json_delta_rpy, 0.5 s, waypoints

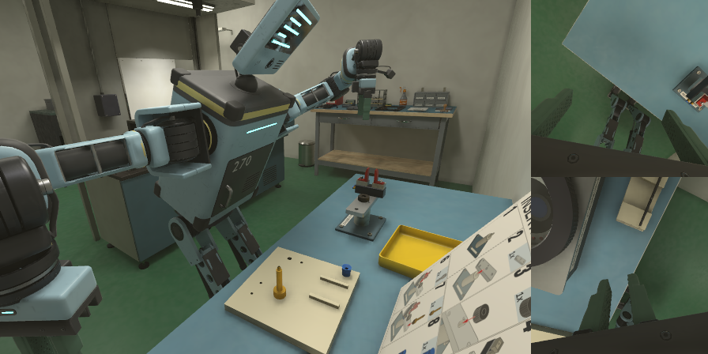R 299 -660 133, 0 1 -100, -85 -52 0, 22. L 389 320 295, 0 1 -100, 38 -93 -1, 110. Base. Camera 625 -714 434, -51 79 -34, 85 53 -4

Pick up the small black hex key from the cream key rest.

{"right": {"position": {"x": -18.8, "y": -104.6, "z": -29.7}, "rotation": {"roll": -0.3, "pitch": -0.1, "yaw": -32.0}, "grip": 0.23}, "left": {"position": {"x": 0.0, "y": -0.1, "z": 0.4}}, "base": {"forward": 0.1, "left": 0.0, "turn_left": 0.0}}
